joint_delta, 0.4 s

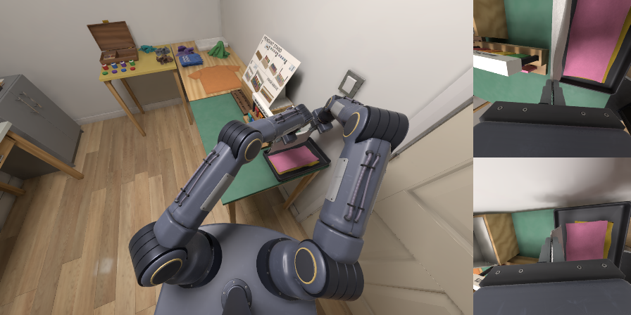R joints 1 52 -22 60 6 44 47, 685 -341 155, 36 2 -93, -85 -41 -34, 3. L joints -42 78 -5 41 -31 69 -14, 594 -157 155, 31 15 -94, -85 -41 -34, 2. Torso joints 555. Base. Head 5 55. Camera 46 4 758, 57 5 -82, 9 -100 0

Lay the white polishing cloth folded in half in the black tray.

R513512507526505459488502 L500515495523496465520498 B500500500 E500500
